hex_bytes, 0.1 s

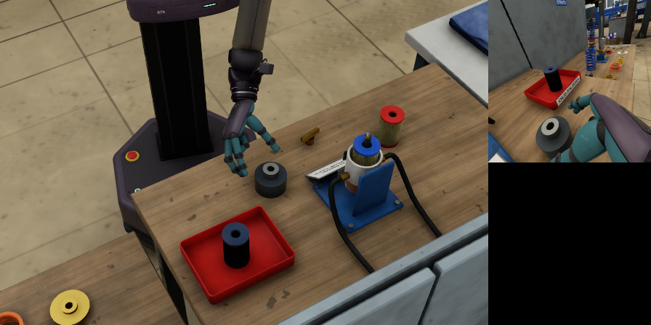R 9 1175 988, 50 69 -53, -73 -1 -69, 88, tips 15 -4 125, 24 100 126, 7 99 126, -10 40 66, -22 39 59. Camera 1238, -2 77 64, 100 2 0

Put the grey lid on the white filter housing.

80080388A800800800281800800800800800800800800800800800800800800800
